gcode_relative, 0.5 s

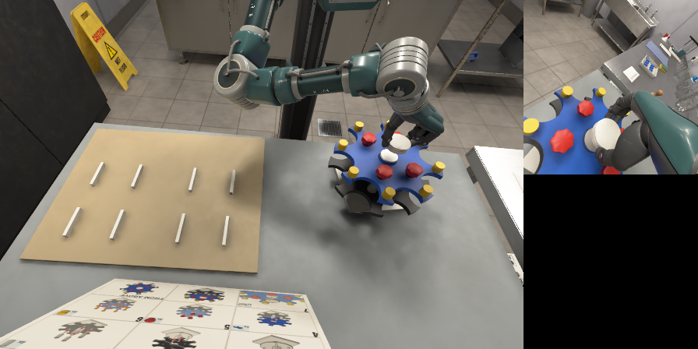R 462 40 191, -1 0 -100, 0 100 0, 45, tips 15 15 124, 24 75 125, 6 76 125, -10 42 57, -22 42 51. Base. Camera 808 -357 611, -58 13 -81, 17 98 4

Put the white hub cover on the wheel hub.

G91 G1 X0.3 Y0.7 Z-15.2 A0.0 B0.0 C0.0 S30.8
